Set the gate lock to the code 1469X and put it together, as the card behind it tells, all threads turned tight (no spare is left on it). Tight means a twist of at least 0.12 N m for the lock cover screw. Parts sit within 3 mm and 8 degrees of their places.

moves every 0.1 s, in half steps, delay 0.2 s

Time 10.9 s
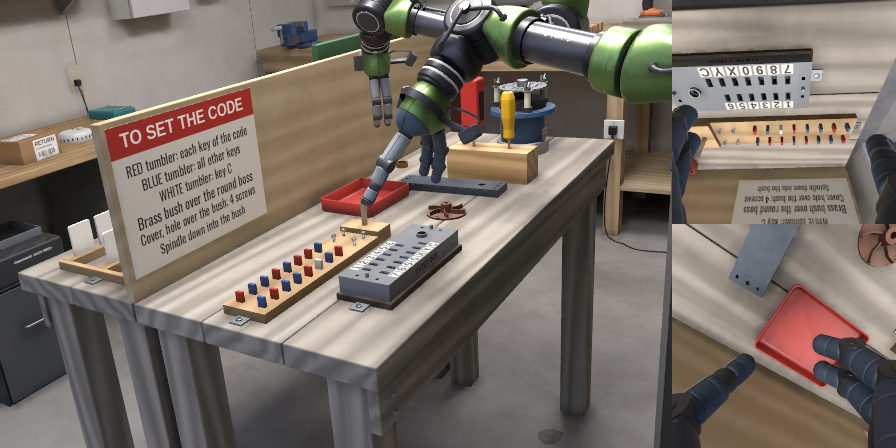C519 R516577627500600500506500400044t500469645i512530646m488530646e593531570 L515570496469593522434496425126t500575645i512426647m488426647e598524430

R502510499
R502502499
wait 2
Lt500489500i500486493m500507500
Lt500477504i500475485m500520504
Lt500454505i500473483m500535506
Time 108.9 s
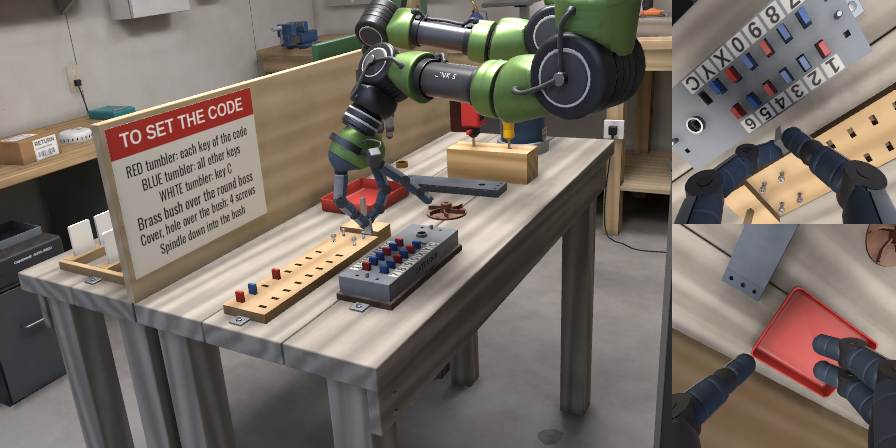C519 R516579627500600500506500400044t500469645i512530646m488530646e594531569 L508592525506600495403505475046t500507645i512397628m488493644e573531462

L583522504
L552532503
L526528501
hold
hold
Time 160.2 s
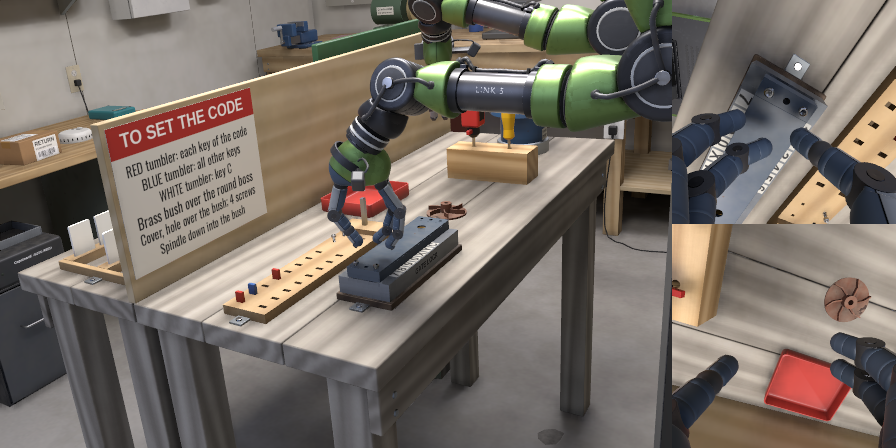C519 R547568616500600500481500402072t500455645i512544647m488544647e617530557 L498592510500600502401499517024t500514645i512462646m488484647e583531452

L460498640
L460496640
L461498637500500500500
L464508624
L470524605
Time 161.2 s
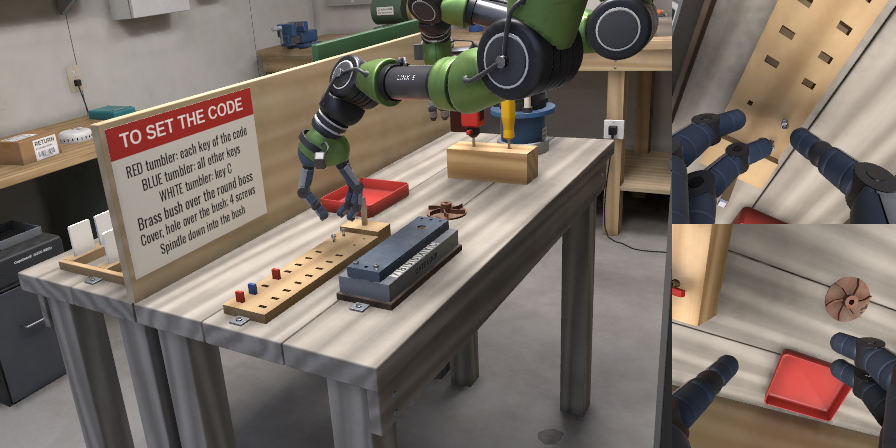C519 R547569617500600500481500402072t500455645i512544647m488544647e617529557 L486600551500600500401500517024t500514645i512462646m488484647e556526483

L502526499
hold
hold
hold
hold
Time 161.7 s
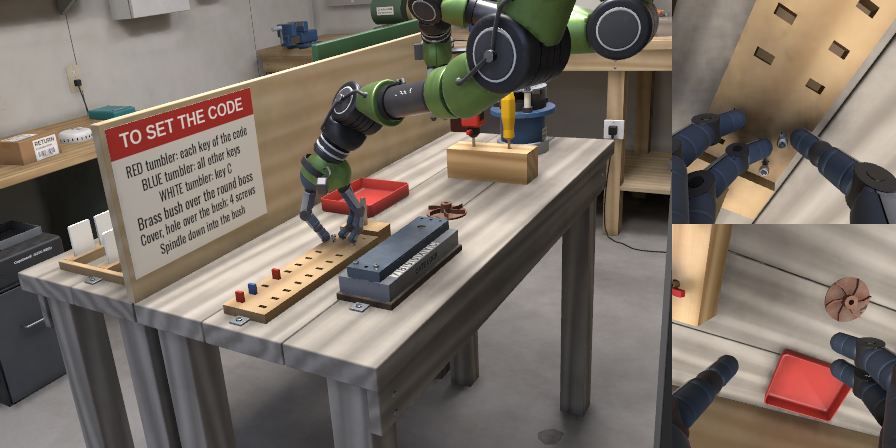C519 R547569617500600500481500402072t500455645i512544647m488544647e617529557 L486608552500600500401500517024t500514645i512462646m488484647e555525484

hold
hold
L501496497
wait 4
Lt500498500m500504498
hold
Lt500498501m500504499
Lt500498500m500503500
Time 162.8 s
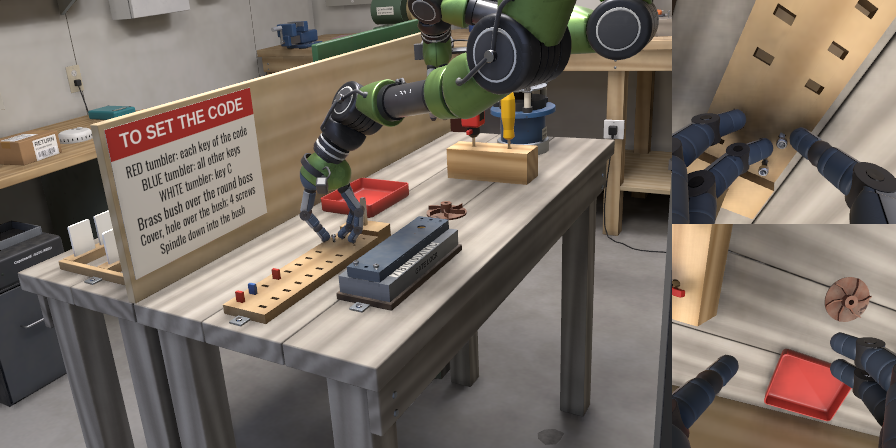C519 R547569617500600500481500402072t500455645i512544647m488544647e617529557 L486608552500600500401500517021t500512645i512462646m488486645e555525484

Lt500497500
Lm500503499
Lm500504499
Lt500498499
Lt500497499
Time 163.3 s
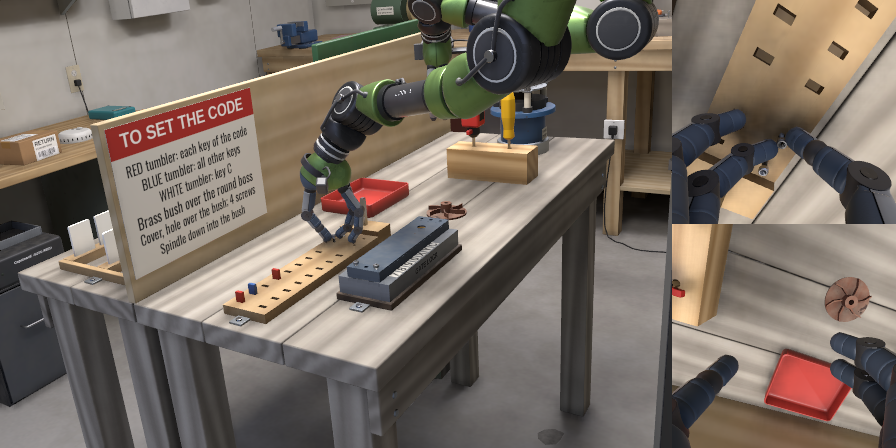C519 R547569617500600500481500402072t500455645i512544647m488544647e617529557 L486608552500600500401500517017t500510646i512462646m488490645e555525484

Lt500496499
hold
hold
hold
L501494497
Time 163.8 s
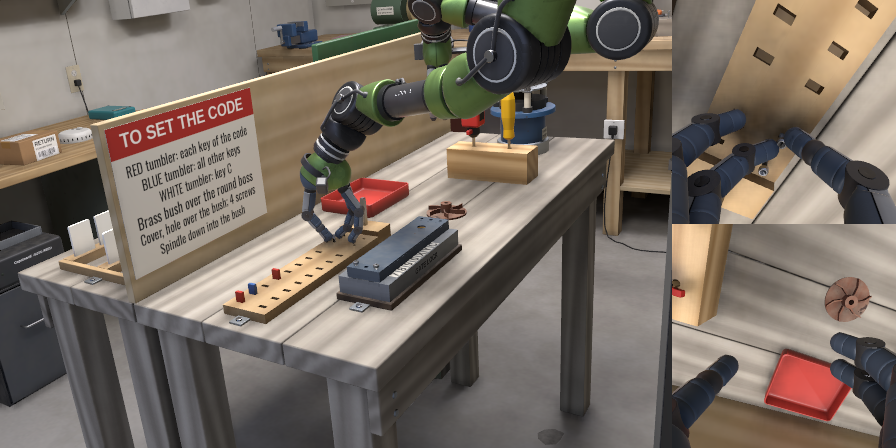C519 R547569617500600500481500402072t500455645i512544647m488544647e617529557 L486608552500600500401500517016t500509646i512462646m488489646e555525484

L501486497
L501478497
L503470498
L502464499
L502462499
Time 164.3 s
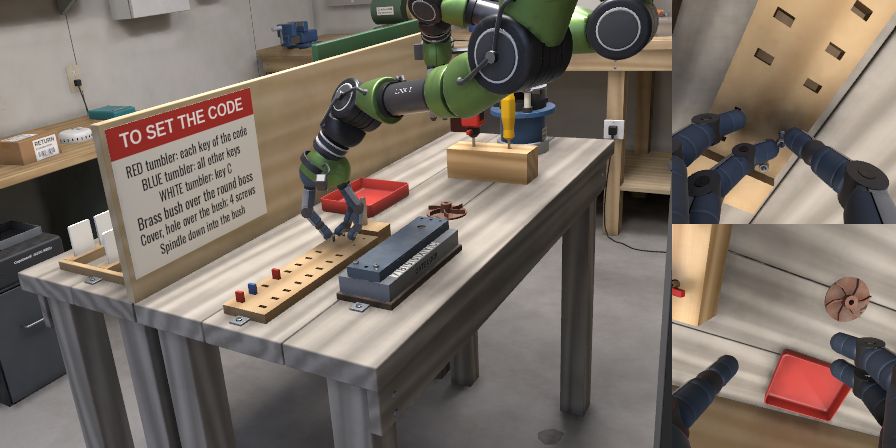C519 R547569617500600500481500402072t500455645i512544647m488544647e617529557 L486605552500600500401500517016t500509646i512462646m488489646e555526483

L502470499
hold
hold
hold
hold
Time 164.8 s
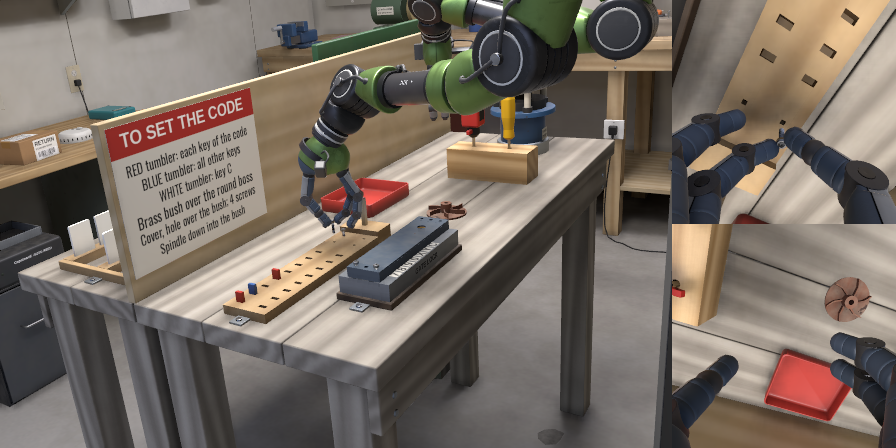C519 R547569617500600500481500402072t500455645i512544647m488544647e617530557 L486600552500600500401500517016t500509646i512462646m488489646e556526482

L502474499
L505452497
L524436493
L550438490499500503500
L587454483
L616472478500500504500
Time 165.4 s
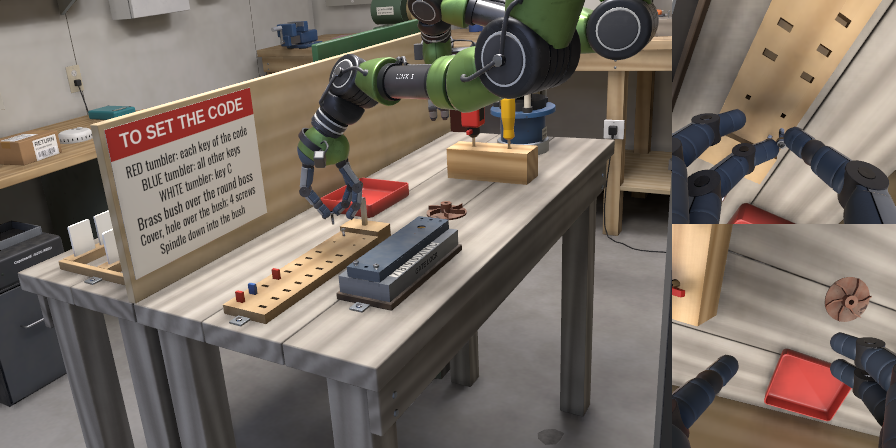C519 R547569617500600500481500402072t500455645i512544647m488544647e617529557 L488594551500600500401500517016t500509646i512462646m488489646e559527480

L637488473
L643494472500500504500
L638498472
L626500475499500503500
L597508480
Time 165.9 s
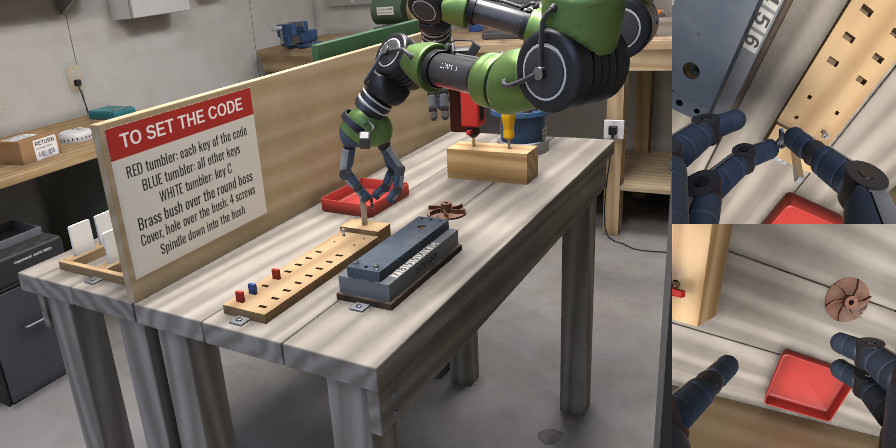C519 R547568617500600500481500402072t500455645i512544647m488544647e617530557 L513589547497600500401497517016t500509646i512462646m488489646e571531467

L566514486
L536514491
L519510496500500500500
L508504498
hold
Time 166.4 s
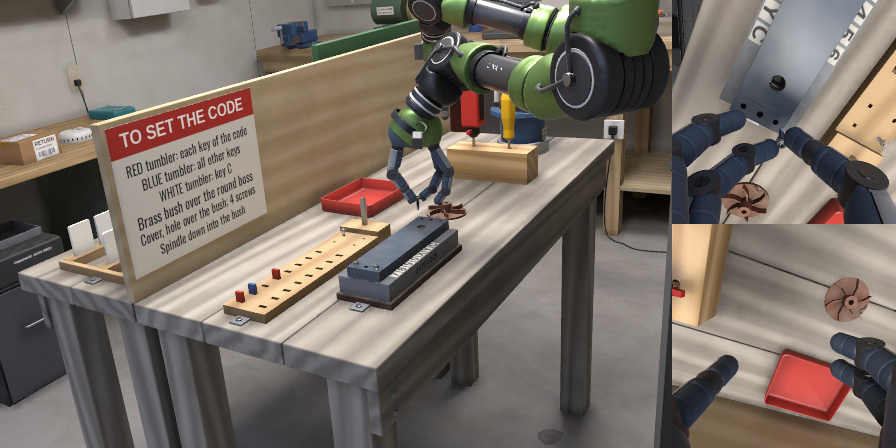C519 R547568617500600500481500402072t500455645i512544647m488544647e616530557 L526591544496600500401496516016t500509646i512462646m488489646e575531460

hold
L502506499
L502514499
L502518499
L502516499
L502512499
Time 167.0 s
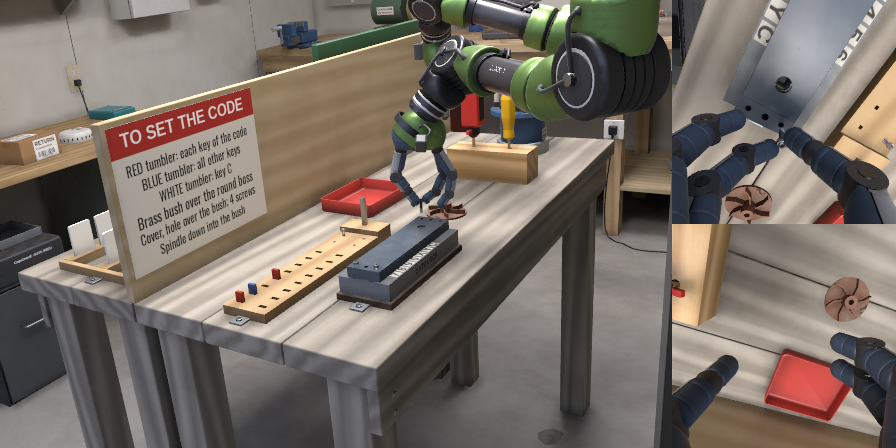C519 R547568617500600500481500402072t500455645i512544647m488544647e617530557 L526593544496600500401496517016t500509646i512462646m488489646e575531460

L502508499
L502506499
hold
hold
hold
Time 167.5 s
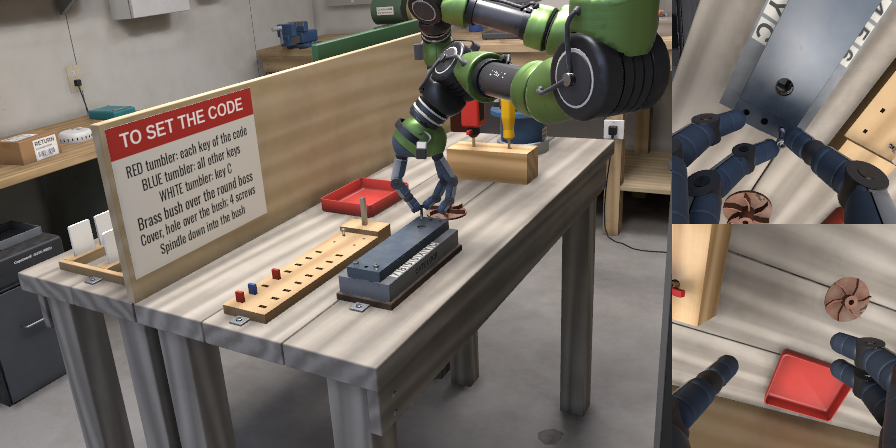C519 R547569617500600500481500402072t500455645i512544647m488544647e617530557 L526595544496600500401496516016t500509646i512462646m488489646e575531460

hold
L502500499
L502506499
L502510499
L502514499
L502512499
hold
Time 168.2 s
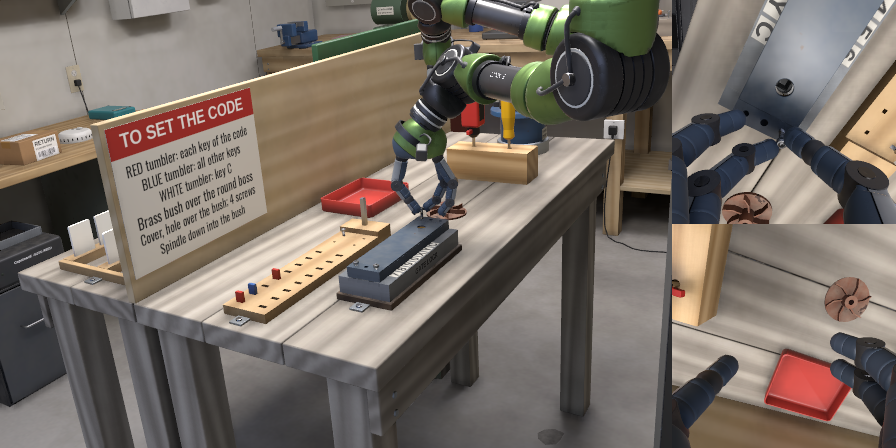C519 R547568617500600500481500402072t500455645i512544647m488544647e617530557 L526596544496600500401496517016t500509646i512462646m488489646e575531460

hold
hold
hold
Lt500502499m500498499
hold
hold
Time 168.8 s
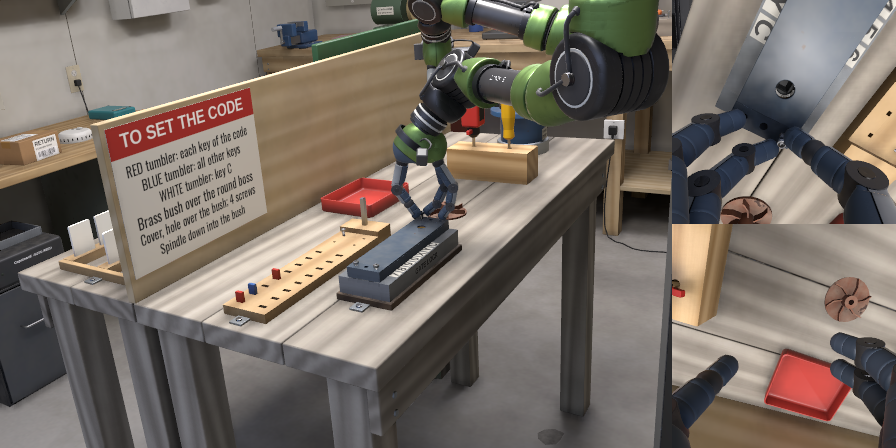C519 R547569617500600500481500402072t500455645i512544647m488544647e617530557 L526598544496600500401496517017t500509646i512462646m488489646e575531460

Lt500503500m500497500
Lt500504501m500496501
Lt500503501m500497501
hold
hold
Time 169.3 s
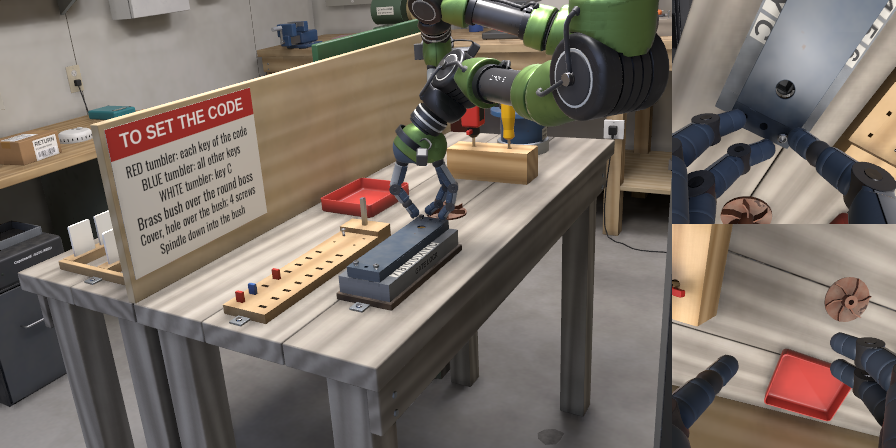C519 R547569617500600500481500402072t500455645i512544647m488544647e617530557 L526598544496600500401496517022t500513645i512462646m488485645e575531460

Lm500500501
hold
Lm500500501
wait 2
L499480498
L492464502500502500500
L471460510500508500500
L446468519499514498500
L415480532499520498500
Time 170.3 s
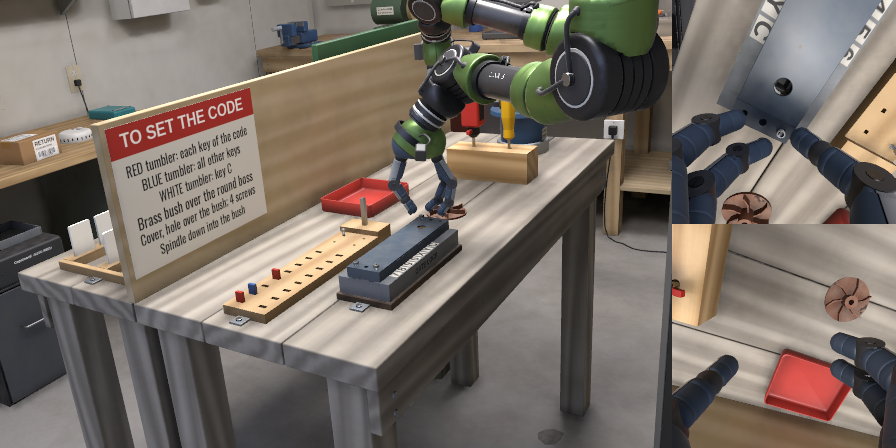C519 R547568617500600500481500402072t500455645i512544647m488544647e617530557 L525594544496600500402496518024t500514646i512462646m488484647e575531461

L390490542500526496500
L374496549500532496500
L367498550500534496500
L376508545501530497500
L394522537502526499500
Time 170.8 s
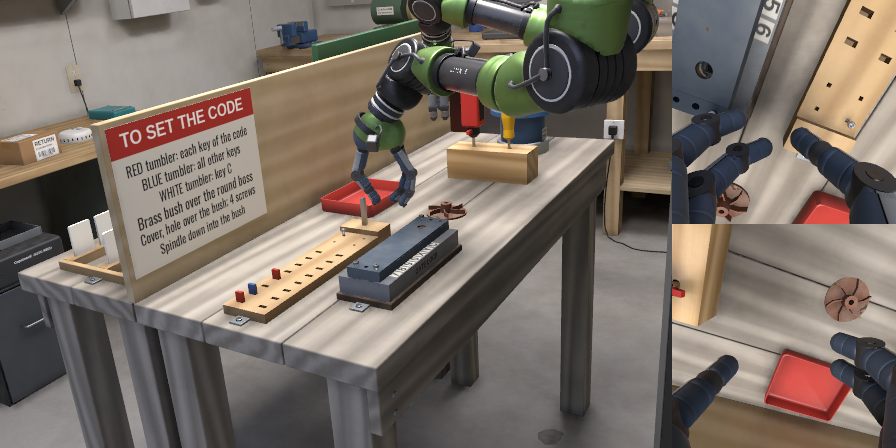C519 R547569617500600500481500402072t500455645i512544647m488544647e617530557 L505592553499600500406499534024t500514646i512462646m488484647e567530473

L427550525502518499500
L456574516501512502500
L481582506
L492572502501502502500
L499548498
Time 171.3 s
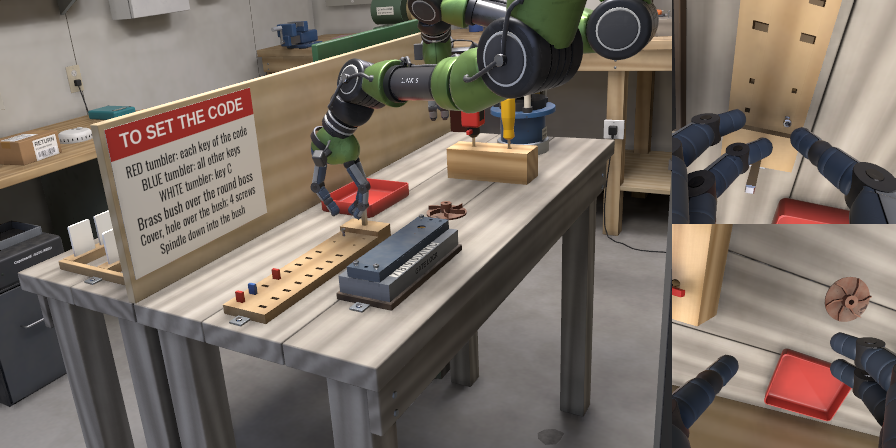C519 R547569617500600500481500402072t500455645i512544647m488544647e617529557 L491603558500600500411500546024t500514646i512462646m488484647e557526483

hold
hold
hold
hold
Lt500497500m500502500
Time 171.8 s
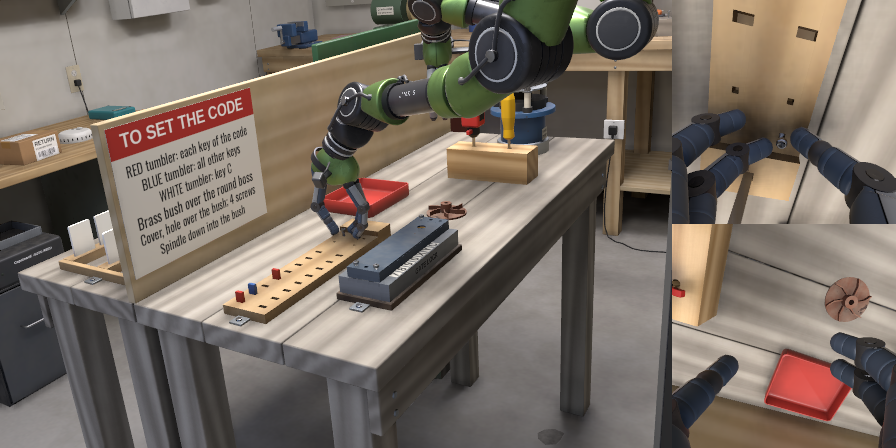C519 R547569617500600500481500402072t500455645i512544647m488544647e617529557 L490608558500600500411500546024t500514646i512462646m488484647e556525485

Lm500505498
Lt500497500
Lt500497499m500505498
Lt500498500
Lm500503500
Lt500498500
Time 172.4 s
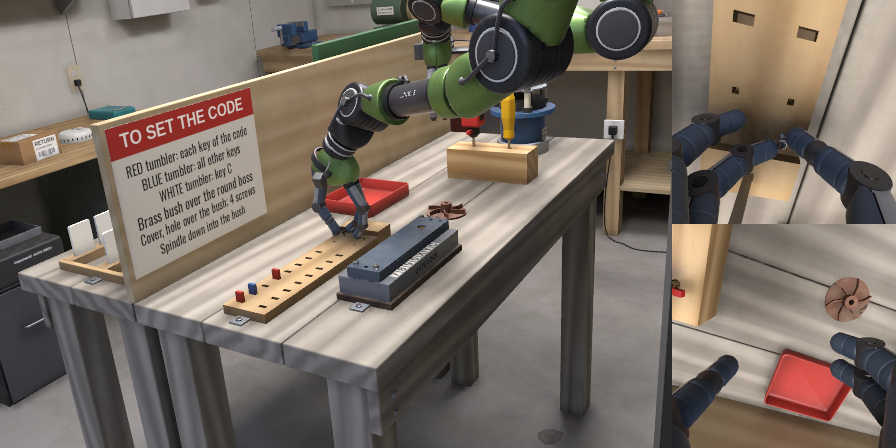C519 R547569617500600500481500402072t500455645i512544647m488544647e617530557 L490608558500600500411500546018t500510646i512462646m488489645e556525485

Lt500497499
L501500497t500496499
hold
Lt500496498
Lt500497498
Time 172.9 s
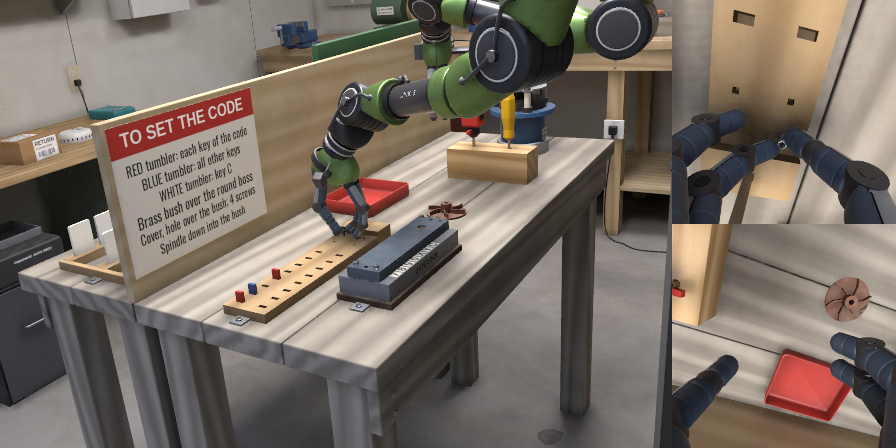C519 R547569617500600500481500402072t500455645i512544647m488544647e617529557 L490608558500600500411500546016t500508646i512462646m488489646e556525485

hold
hold
L502492499
L502486499
L502478499
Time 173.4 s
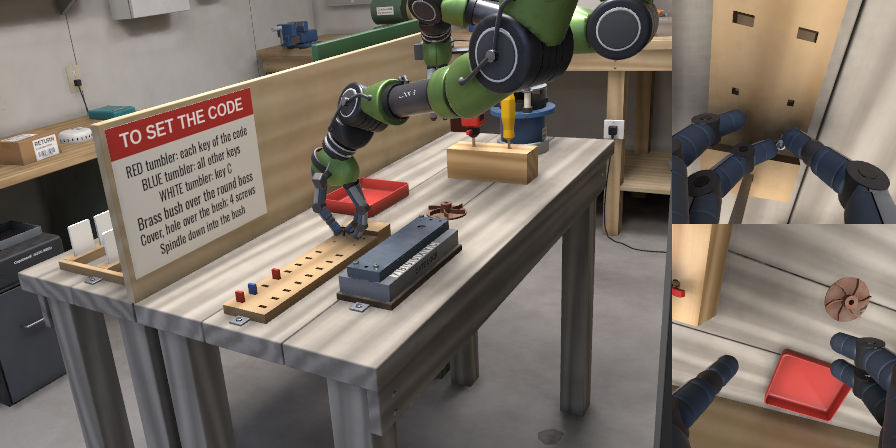C519 R547569617500600500481500402072t500455645i512544647m488544647e617530557 L490607558500600500411500546015t500508645i512462646m488489646e556525485

L502470499
L502464499
L502462499
L501470497
hold
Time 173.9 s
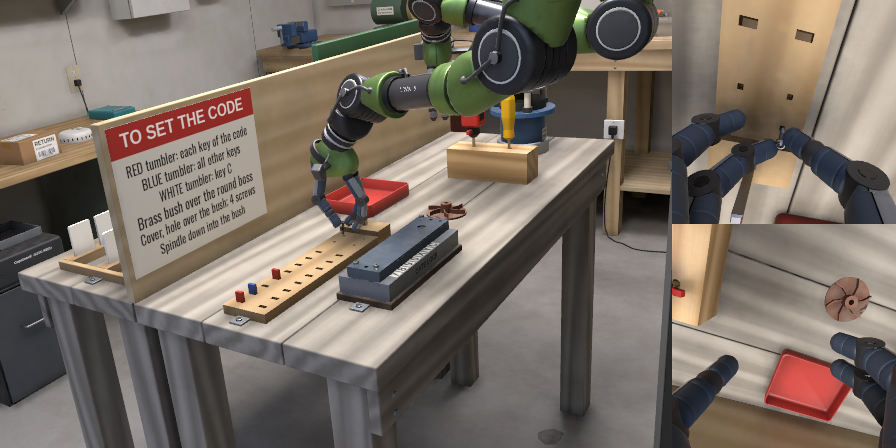C519 R547569617500600500481500402072t500455645i512544647m488544647e617530557 L490603558500600500411500546015t500508645i512462646m488488646e557526483

hold
hold
L502498499
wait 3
L502476499
L505456497
L517438490
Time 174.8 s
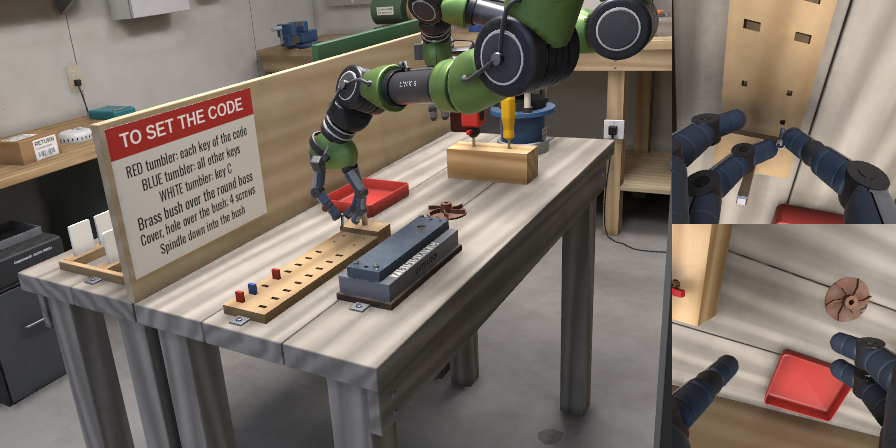C519 R547569617500600500481500402072t500455645i512544647m488544647e617530557 L490600558500600500411500546015t500508645i512462646m488488646e557526483

L538438481501500497500
L567452469502500496500
L593468457502500495500
L614486446503500494500
L623494442503500494500
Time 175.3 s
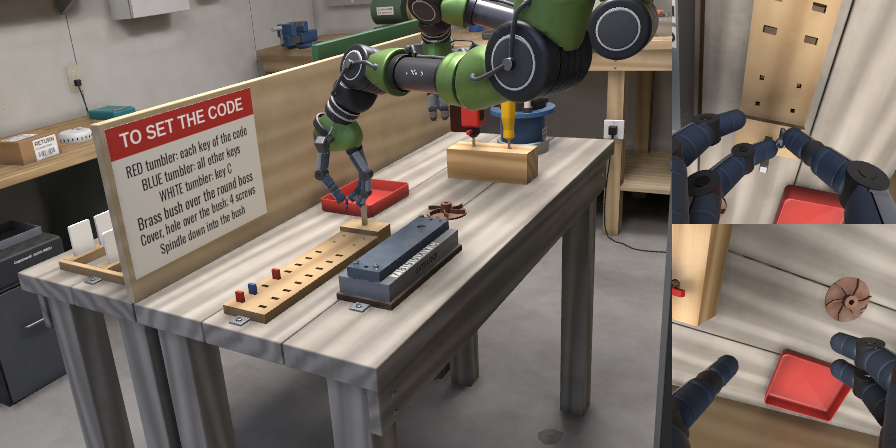C519 R547569617500600500481500402072t500455645i512544647m488544647e617529557 L496590556501600501411500546015t500508645i512462646m488488646e563529476

L628498439503500494500
L627498440503500494500
L618498444
L604500452502500495500
L580508463502500495500
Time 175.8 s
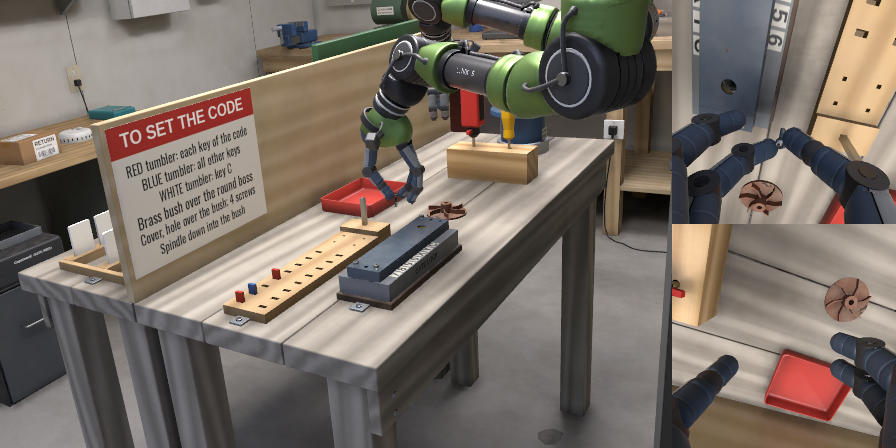C519 R547568617500600500481500402072t500455645i512544647m488544647e616530557 L522589544505600503411503546015t500508645i512462646m488488646e576531458

L552516475
L529516486
L514512492
hold
hold
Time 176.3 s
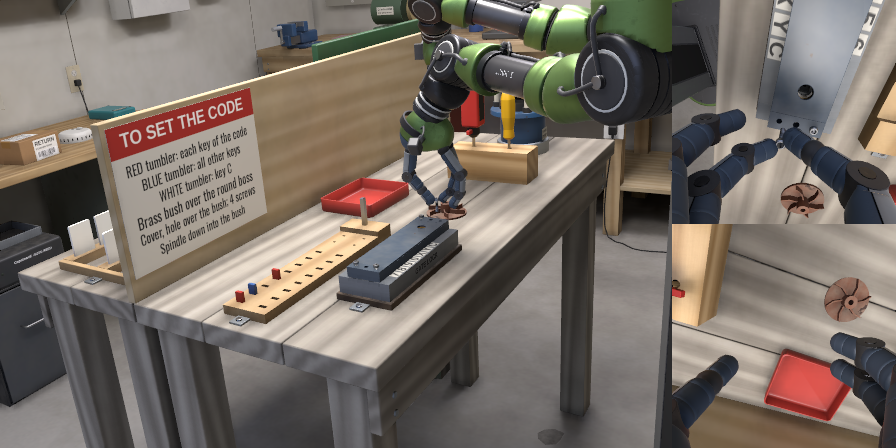C519 R547568616500600500481500402072t500455645i512544647m488544647e616530557 L532591539507600504411504546015t500508645i512462646m488488646e579531450

hold
hold
L503506501
L501512502
L501516502
L503516501
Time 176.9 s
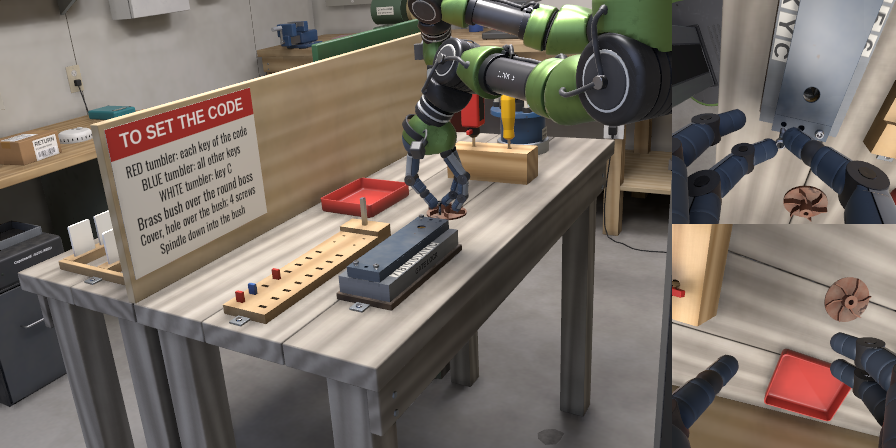C519 R547568617500600500481500402072t500455645i512544647m488544647e617530557 L533593539507600504411505546015t500508645i512462646m488488646e579531450

L502512499
L502508499
L502506499
hold
hold
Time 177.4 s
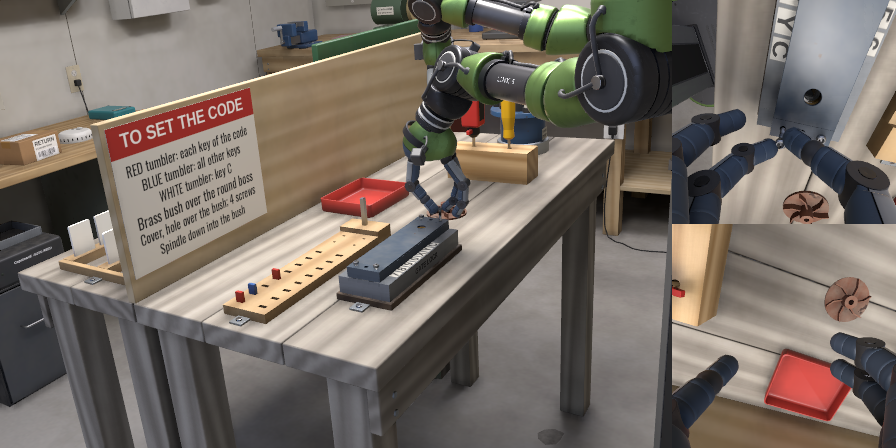C519 R547568617500600500481500402072t500455645i512544647m488544647e617530557 L533595539507600504411505546015t500508645i512462646m488488646e579531450

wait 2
L502502499
L502506499
L502510499
L502512499
L502512499
